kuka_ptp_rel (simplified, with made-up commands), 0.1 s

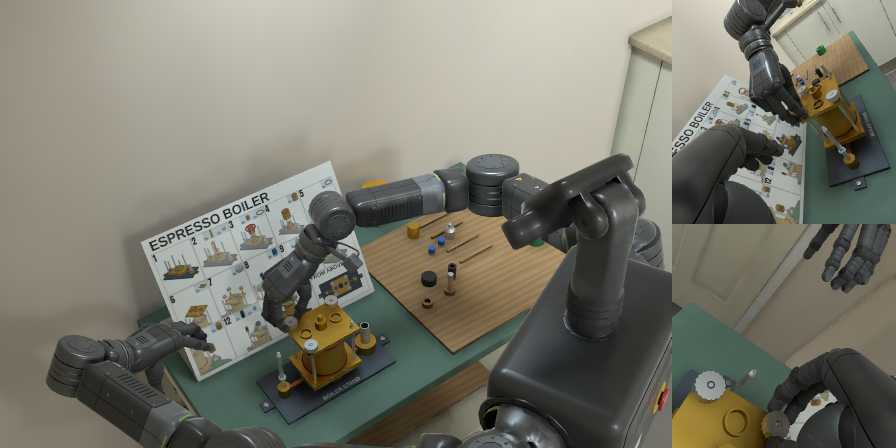R joints 76 29 -77 84 84 -55 -14, 543 -30 152, 2 3 -100, 43 90 4, 14, tips 12 32 124, 25 62 126, 7 61 125, -10 40 59, -21 40 54. L joints 78 22 -45 31 103 -98 -88, 596 194 208, -4 -28 -96, 10 95 -28, 96, tips 15 12 123, 21 -106 124, 4 -106 125, -13 -107 122, -28 -104 102. Torso joints 291. Base. Camera -147 727 1281, 45 -60 -66, -83 -56 -6

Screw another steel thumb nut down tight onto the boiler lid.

R: GRIP(0.0)
R: SET_thumb({thumb_x 0.7, thumb_y 1.3, thumb_z -0.6})
R: SET_little({little_x -0.3, little_y 0.8, little_z -1.1})
L: PTP_REL {A1 -0.02, A2 0.02, A3 0.01, A4 0.05, A5 0.01, A6 0.01, A7 0.02}
